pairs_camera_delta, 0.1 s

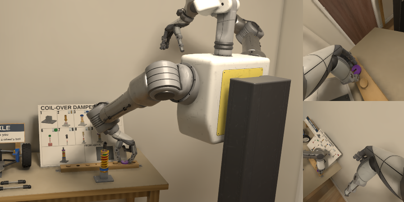R 94 -245 1869, -6 98 21, -65 -20 74, 104, tips 9 -10 133, 25 112 135, 7 113 135, -11 113 131. L -127 283 1954, -6 97 22, -99 -3 -15, 31, tips 14 -25 134, 26 -73 136, 7 -72 136, -11 -43 72. Base. Camera 734, 6 -98 -21

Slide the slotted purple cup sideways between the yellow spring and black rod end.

R: position x=+0 y=+0 z=+0 rotation rx=+0.0 ry=+0.0 rz=-0.1 thumb thumb_x=+0 thumb_y=+0 thumb_z=+0 | L: position x=+6 y=+1 z=+1 rotation rx=+0.2 ry=-4.5 rz=-1.0 grip=-1 thumb thumb_x=+0 thumb_y=+0 thumb_z=+0 index index_x=-1 index_y=-1 index_z=+0 middle middle_x=+0 middle_y=-1 middle_z=-1 ring ring_x=+0 ring_y=+0 ring_z=-1 | base forward=+0 left=+0 turn_left=+0.0
